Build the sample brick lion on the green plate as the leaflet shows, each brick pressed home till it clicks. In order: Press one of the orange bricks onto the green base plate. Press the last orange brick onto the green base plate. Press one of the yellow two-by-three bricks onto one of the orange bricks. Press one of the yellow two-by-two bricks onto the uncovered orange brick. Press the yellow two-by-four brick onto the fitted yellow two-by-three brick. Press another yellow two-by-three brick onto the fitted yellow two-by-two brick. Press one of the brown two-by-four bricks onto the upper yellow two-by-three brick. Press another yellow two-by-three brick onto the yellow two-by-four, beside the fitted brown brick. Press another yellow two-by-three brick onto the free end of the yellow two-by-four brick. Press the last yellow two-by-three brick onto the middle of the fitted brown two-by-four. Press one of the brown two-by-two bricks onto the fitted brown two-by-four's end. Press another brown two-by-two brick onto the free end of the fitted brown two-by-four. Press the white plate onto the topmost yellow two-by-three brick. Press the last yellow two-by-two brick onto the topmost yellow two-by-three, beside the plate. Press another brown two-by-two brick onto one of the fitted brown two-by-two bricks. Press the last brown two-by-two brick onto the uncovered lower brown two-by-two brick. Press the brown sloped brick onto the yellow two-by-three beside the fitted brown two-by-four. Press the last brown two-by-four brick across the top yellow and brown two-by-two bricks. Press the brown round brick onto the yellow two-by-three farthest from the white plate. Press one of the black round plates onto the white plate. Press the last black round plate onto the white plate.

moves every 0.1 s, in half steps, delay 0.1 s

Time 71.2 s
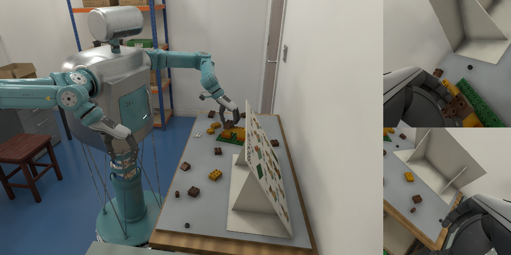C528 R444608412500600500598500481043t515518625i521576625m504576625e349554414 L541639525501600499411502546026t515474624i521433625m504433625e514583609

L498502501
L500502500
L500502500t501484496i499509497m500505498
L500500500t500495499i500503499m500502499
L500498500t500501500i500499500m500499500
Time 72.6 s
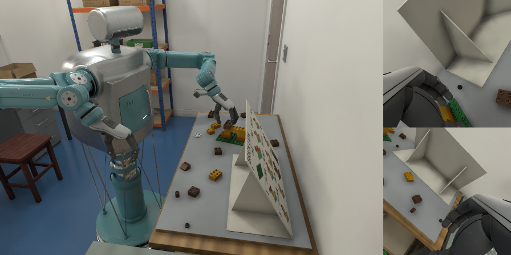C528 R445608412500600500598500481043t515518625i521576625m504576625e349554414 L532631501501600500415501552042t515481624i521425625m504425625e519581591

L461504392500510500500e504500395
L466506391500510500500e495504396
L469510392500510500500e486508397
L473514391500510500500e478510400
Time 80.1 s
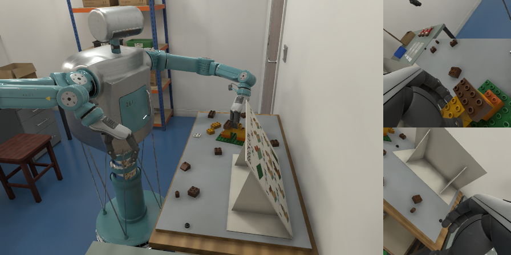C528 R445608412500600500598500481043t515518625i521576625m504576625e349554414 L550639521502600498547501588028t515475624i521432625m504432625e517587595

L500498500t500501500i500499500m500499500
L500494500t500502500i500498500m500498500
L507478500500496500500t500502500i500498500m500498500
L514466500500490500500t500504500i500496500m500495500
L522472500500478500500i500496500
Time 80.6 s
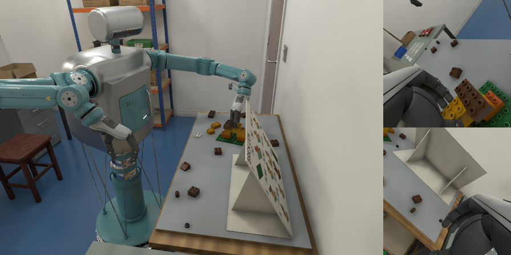C528 R445608412500600500598500481043t515518625i521576625m504576625e349554414 L551636521502600498545501589033t515477624i521430625m504430625e517586595

L525486498501466502500
L528496499501456502500
L531500499500450500500t500502500i500498500m500498500e498488523
L533502500500446500500m500498500
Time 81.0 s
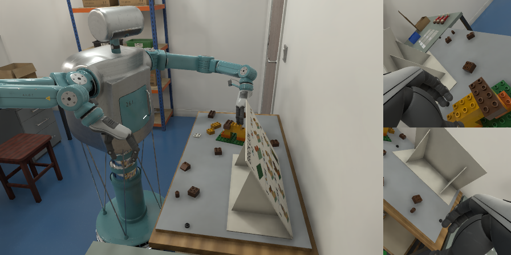C528 R445608412500600500598500481043t515518625i521576625m504576625e349554414 L557633520502600499515501599040t515481624i521426625m504426625e517584598

L535502499500446500500
L534504497500446500500i500499500
L535504499500446500500
L533506500498444501500
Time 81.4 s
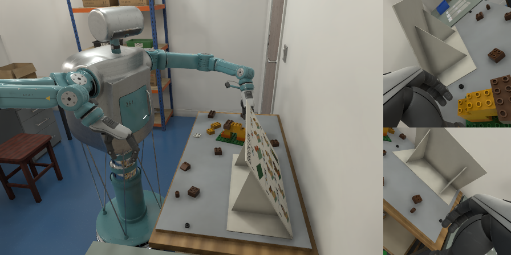C528 R445608412500600500598500481043t515518625i521576625m504576625e349554414 L563634520502600500480500598042t515482624i521425625m504425625e517582601

L532506498498444501500
L532508498500446500500
L532508498500446500500e505488485
L532508498498446501500e505488482
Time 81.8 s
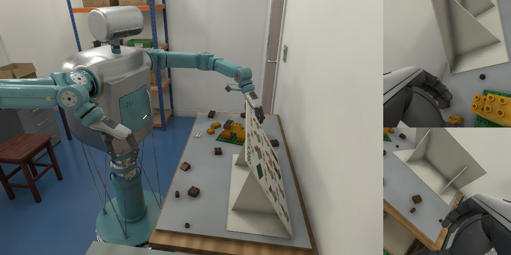C528 R445608412500600500598500481043t515518625i521576625m504576625e349554414 L571636520501600501439500579043t515482624i521424625m504424625e517580599

L533510500498444501500
L532512498500444500500
L531512499500446500500
L525514498500452500500
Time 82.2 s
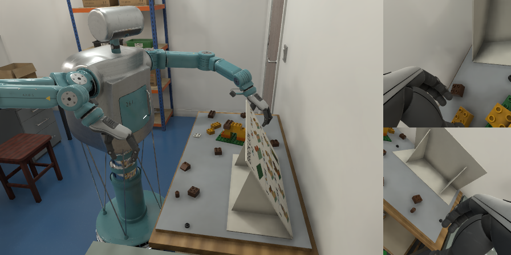C528 R445608412500600500598500481043t515518625i521576625m504576625e349554414 L577638520500600500415500553043t515482624i521424625m504424625e518580593

L521516499500460500500
L516524499500474500500
L512530500500486500500
L506522501
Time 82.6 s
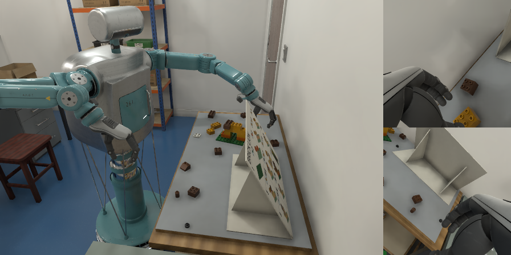C528 R445608412500600500598500481043t515518625i521576625m504576625e349554414 L582642520500600500405500530043t515482624i521424625m504424625e519583588

hold
L500500500
hold
hold
hold
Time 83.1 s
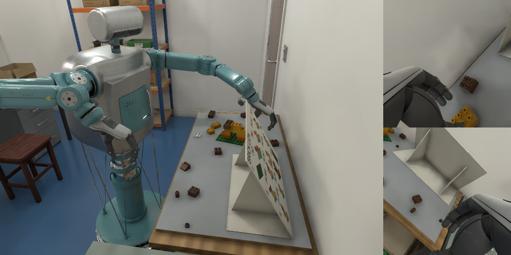C528 R445608412500600500598500481043t515518625i521576625m504576625e349554414 L582644520500600500404500529043t515482624i521424625m504424625e519583587

L502516499
L501532497
L501540497
L500538500
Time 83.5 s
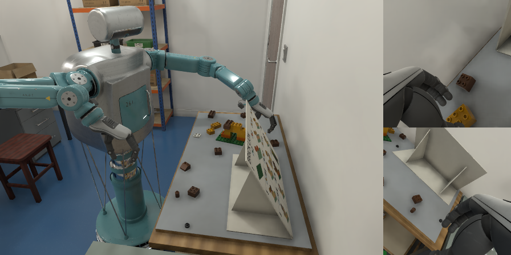C528 R445608412500600500598500481043t515518625i521576625m504576625e349554414 L582650519500600500404500529043t515482624i521424625m504424625e518586586

L500532500e498510494
L500524500t500498500i500502500m500503500e500504496
L500514500t500495500i500504500m500505500
L500508500m500505500
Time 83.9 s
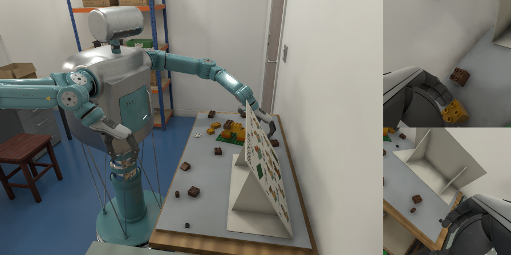C528 R445608412500600500598500481043t515518625i521576625m504576625e349554414 L582654519500600500404500529039t515480624i521426625m504427625e518588585

L500504500t500496500i500504500m500505500
Lt500497500i500504500m500505500
L500500500498498501500t500497500i500504500m500505500
L500496500t500497500i500504500m500501500
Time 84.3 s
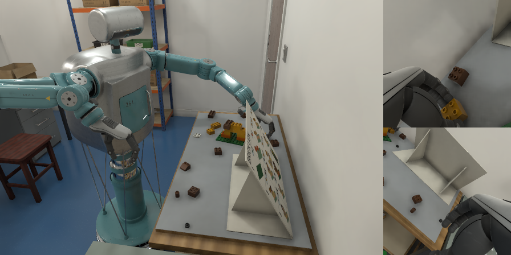C528 R445608412500600500598500481043t515518625i521576625m504576625e349554414 L582655519500600500404500529030t515477624i521431625m504432625e518588585

L497480499500502500500t500501500i500504500m500499500
L493462500500510500500t500499500i500499500m500501500
L490460499500522500500t500490498i500504499m500505499
L490470499500534500500t501481496i500509498m500507498
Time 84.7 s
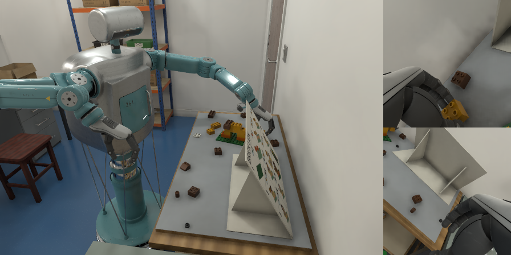C528 R445608412500600500598500481043t515518625i521576625m504576625e349554414 L581648519500600500408500539028t515475624i521432625m504433626e518586588

L486476497500544500500t502477493i500513496m500508497
L484474498500550500500t502479494
L482472497499552498500t502478494i499514496m501510497
L479474497500554500500
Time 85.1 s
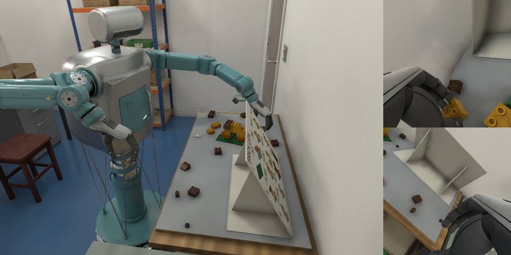C528 R445608412500600500598500481043t515518625i521576625m504576625e349554414 L578643519500600500425501566026t516474624i521433625m504433625e518584593

L479476497500554500500e499490510
L479474497500554500500
L477474498500554500500
L477478498500554500500
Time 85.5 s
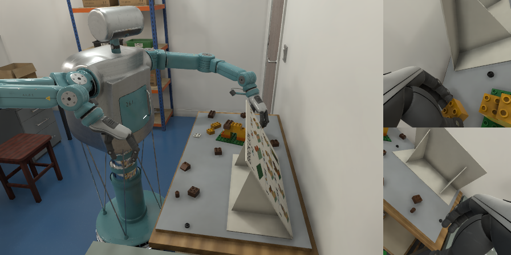C528 R445608412500600500598500481043t515518625i521576625m504576625e349554414 L572637518500600499461501592026t516474624i521433625m504434626e518582595

L476478496500554500500
L476476496500556500500
L476476496500556500500
L476478496500554500500
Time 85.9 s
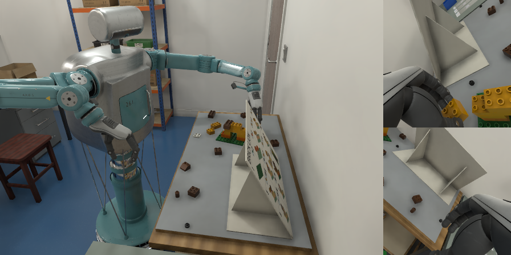C528 R445608412500600500598500481043t515518625i521576625m504576625e349554414 L568633517500600499495501600026t516474624i521433625m504434626e518583591

L476478496500554500500
L476480496500552500500
L476484496500546500500
L479490497500540500500
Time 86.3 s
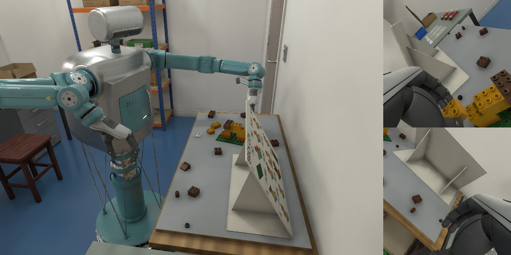C528 R445608412500600500598500481043t515518625i521576625m504576625e349554414 L563629517500600498532502595026t516474624i521433625m504434626e519582583

L482508497502526499500
L486520497503512501500e499502491
L493518500501504502500e499502498
hold
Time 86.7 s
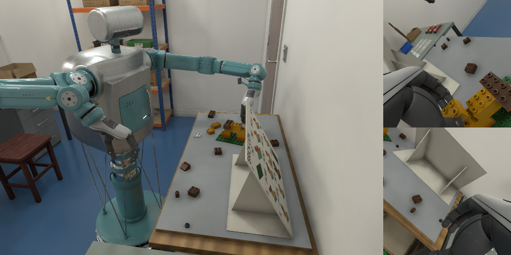C528 R445608412500600500598500481043t515518625i521576625m504576625e349554414 L560631516499600499544501590026t516474624i521433625m504434626e519582580

L498502501500500500500
hold
hold
L499506498495506492500
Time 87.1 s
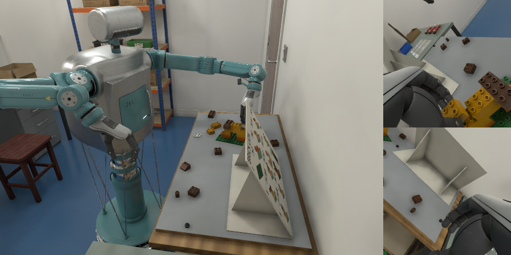C528 R445608412500600500598500481043t515518625i521576625m504576625e349554414 L560631516500600499544501590026t516474624i521433625m504434626e519582581

L496512498490510485500
L496526500
L497536502496502498500
L498528501
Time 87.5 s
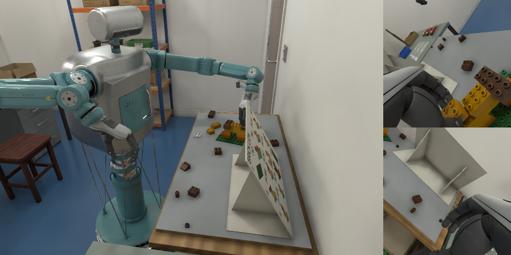C528 R445608412500600500598500481043t515518625i521576625m504576625e349554414 L559636516506600494548502588026t516474624i521433625m504434626e518586584

Lt500478493
hold
hold
L498504501
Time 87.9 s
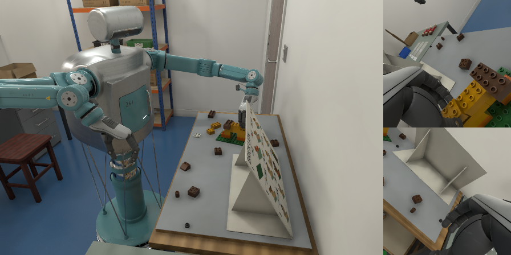C528 R445608412500600500598500481043t515518625i521576625m504576625e349554414 L559637516506600494548503588026t515474624i521433625m504433626e518586585

L497510502
L497514502
L498518501
L498518501502500499500
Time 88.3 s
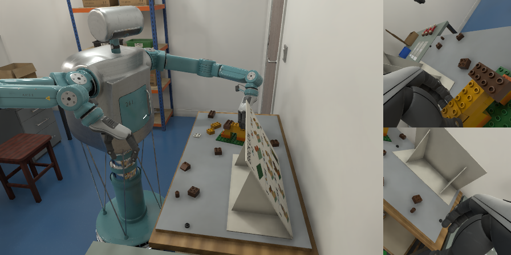C528 R444608412500600500598500481043t515518625i521576625m504576625e349554414 L559639516506600493548503588026t515474624i520433625m504434626e518587585

hold
L498512501
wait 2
L498506501
L498502501t502483495i500510497m500507497
L500500500t500494499i500503499m500502499
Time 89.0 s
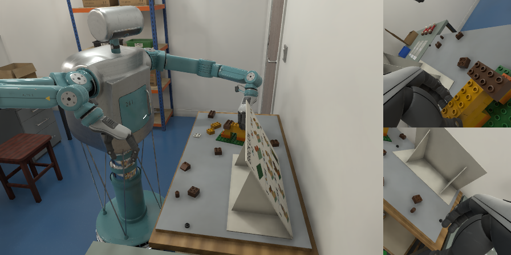C528 R445608412500600500598500481043t515518625i521576625m504576625e349554414 L559639516507600494548502588026t515475624i520433625m504434626e518587586

L498498501t500501500i500499500m500499500
Lt500501500i500499500m500499500
L498494501t500502500i500498500m500498500
L495476508500498500500t500502500i500498500m500498500
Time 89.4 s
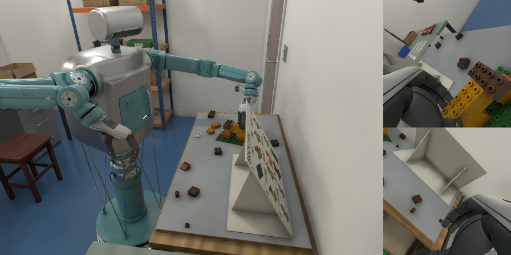C528 R445608412500600500598500481043t515518625i521576625m504576625e349554414 L558639516507600494548502588030t515477624i521431625m504432626e518587586

L489460516500494500500t500505500i500495500m500493500
L481464529501482502500t500504500m500494500e494480565
L471478540502468503500t500501500i500498500m500498500
L461488554502458503500t500502500i500497500m500498499
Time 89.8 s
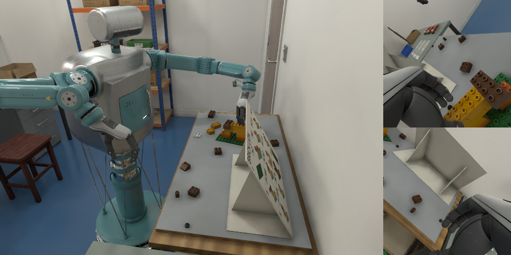C528 R445608412500600500598500481043t515518625i521576625m504576625e349554414 L555632522507600496536501593039t515481624i521427625m504426626e517584599

L453494564500452504500
L446498568500448504500m500498500
L444500569500446504500
L444500569499446506500
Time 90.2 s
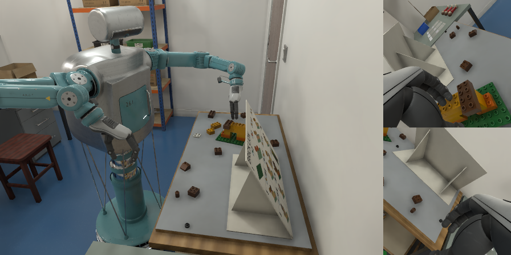C528 R445608412500600500598500481043t515518625i521576625m504576625e349554414 L545631535506600499504501600043t515482624i521424625m504424625e507581622

L446504568499446506500
L448512567500446507500
L452522562500448507500
L464534547499454506500
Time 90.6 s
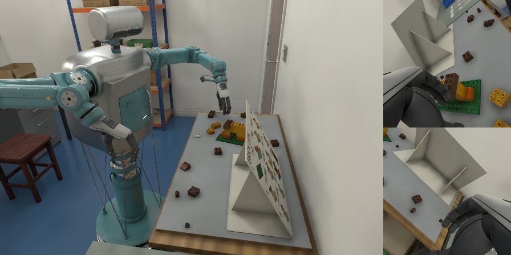C528 R445608412500600500598500481043t515518625i521576625m504576625e349554414 L533633551502600500460501592043t515482624i521424625m504424626e494578638

L476544530499462503500
L488546515499476503500
L496542505499488503500
L500526500
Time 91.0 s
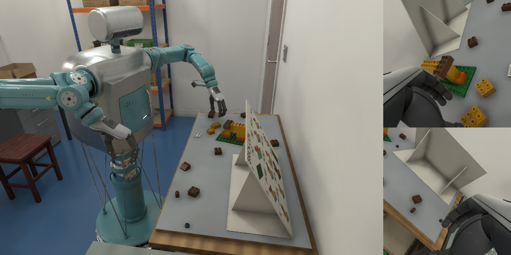C528 R445608412500600500598500481043t515518625i521576625m504576625e349554414 L530641555500600500444500583043t515482624i521424625m504424626e490578641

L500510500
hold
hold
L502516499
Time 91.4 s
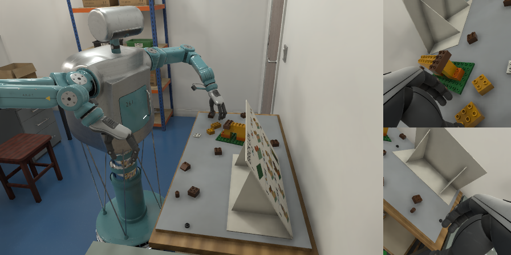C528 R445608412500600500598500481043t515518625i521576625m504576625e349554414 L530644555500600500443500582043t515482624i521424625m504424626e491579641

L502532499
L502538499
L500538500
L500532500502500499500
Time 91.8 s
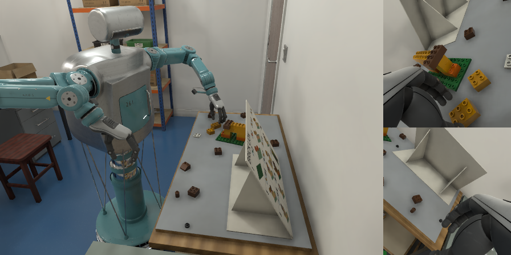C528 R445608412500600500598500481043t515518625i521576625m504576625e349554414 L530651555500600500443500582043t515482624i521424625m504424626e492581640

L500524500t500497500i500502500m500503500
L500516500t500494500i500505500m500505500
L500510500m500505500
Lt500495500i500505500m500505500
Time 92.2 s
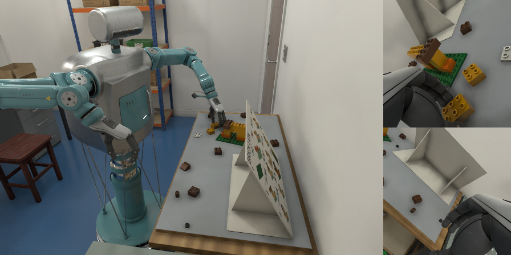C528 R445608412500600500598500481043t515518625i521576625m504576625e349554414 L530655555500600501443500582034t515477624i521428625m504428626e492583639

Lt500496500i500504500m500505500
Lt500496500i500504500m500506500
L500496500t500501500i500505500m500501500
L500478500500502500500t501493498i500504499m500503499
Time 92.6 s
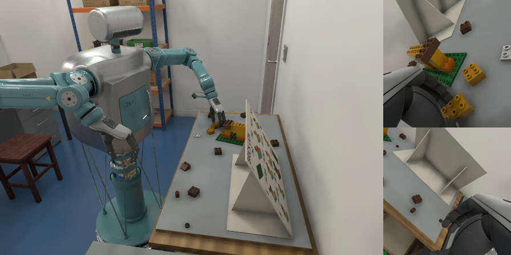C528 R445608412500600500598500481043t515518625i521576625m504576625e349554414 L530654555500600501443500582029t515477625i521433626m504432626e492583639

L502458496500506500500t502483496i500508498m500505498
L503448491500518500500t502476493i500511496m500507497
L506446484500530500500i500512496e508480497
L509440477500540500500t502478493i500514496m501509497
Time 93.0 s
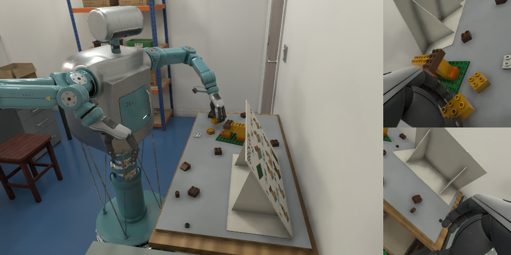C528 R445608412500600500598500481043t515518625i521576625m504576625e349554414 L531645553500600500454500589026t515474624i521433625m504432625e493579639

L512434471498548501500
L512432466498552501500
L515432460500554500500
L516440451500554500500
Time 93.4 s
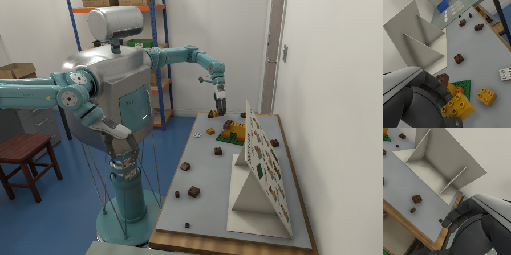C528 R445608412500600500598500481043t515518625i521576625m504576625e349554414 L534629545500600500494500600026t515473624i522433625m505432626e499578633

L520454442498552501500
L524474434498552501500
L525494432500550500500
L522510438500544500500e544506413
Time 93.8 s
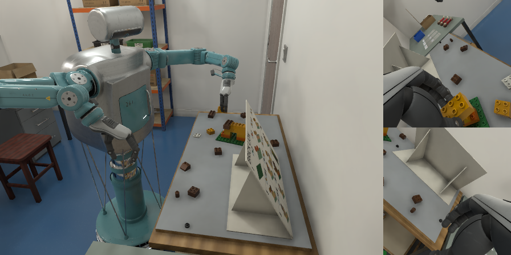C528 R445608412500600500598500481043t515518625i521576625m504576625e349554414 L538624533499600499527501596026t515473624i522433625m505432626e511580616

L517520453500536500500
L512530474501522497500
L504538488501510497500
L501526497
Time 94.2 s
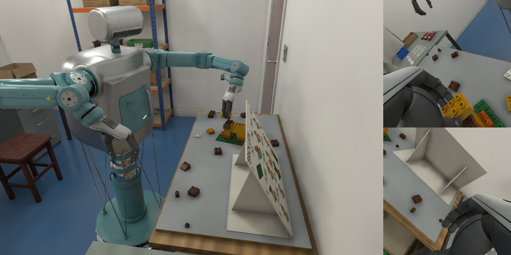C528 R445608412500600500598500481043t515518625i521576625m504576625e349554414 L540631526500600500545501590026t515473624i522433625m505432626e515582605

hold
L501502502500500500500
hold
L500500500
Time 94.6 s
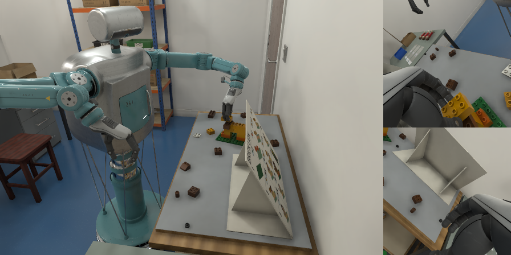C528 R445608412500600500598500481043t515518625i521576625m504576625e349554414 L541631526500600499545501589026t515473624i522433625m505432626e515582605

hold
hold
hold
L499498498
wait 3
L502508499498500501500
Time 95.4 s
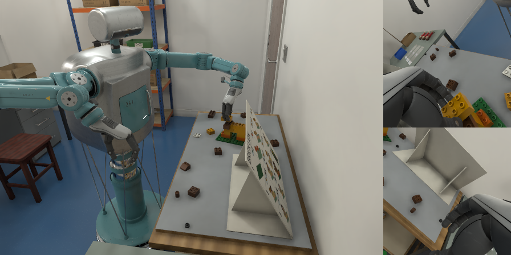C528 R445608412500600500598500481043t515518625i521576625m504576625e349554414 L540631526500600500545501590026t515473624i522433625m505432626e515582605

L503514498
L502512499498500501500
hold
hold
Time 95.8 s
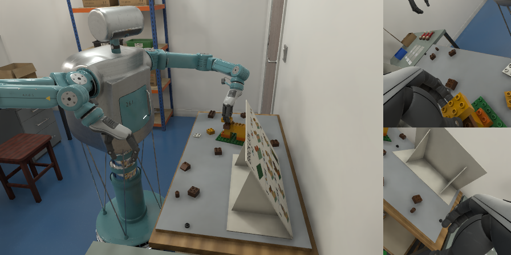C528 R445608412500600500598500481043t515518625i521576625m504576625e349554414 L541633525499600498545502589026t515473624i522433625m505432626e515584604

hold
L501502502
L501506502
L500514500
L500518500
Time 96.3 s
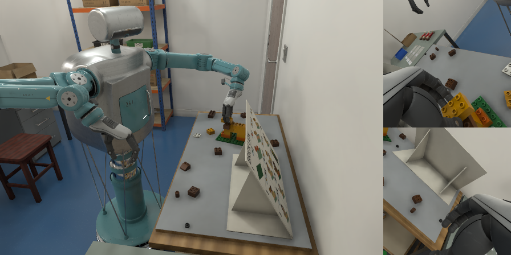C528 R445608412500600500598500481043t515518625i521576625m504576625e349554414 L541634525499600498545502590026t516474624i522433625m505432625e515584605

L500516500
L500514500
hold
hold
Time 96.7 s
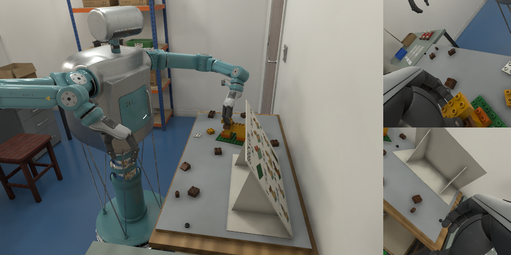C528 R445608412500600500598500481043t515518625i521576625m504576625e349554414 L541634525499600498545502589026t516474624i522433625m505433625e515584604

L500506500
L500502500t501483496i499510497m500507498
L500500500t500494499i500504499m500502499
L500498500t500501500i500499500m500499500
L500496500t500501500i500499500m500499500
L500492500t500502500i500498500m500498500
L497476495500496500500t500502500i500498500m500498500
